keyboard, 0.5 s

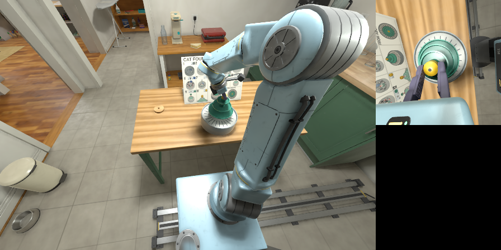R 186 416 493, 50 87 6, 13 0 -99, 26. Base. Camera 1491, 0 80 60, 100 0 0

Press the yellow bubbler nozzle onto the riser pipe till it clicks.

> a1 r7 i1 x9
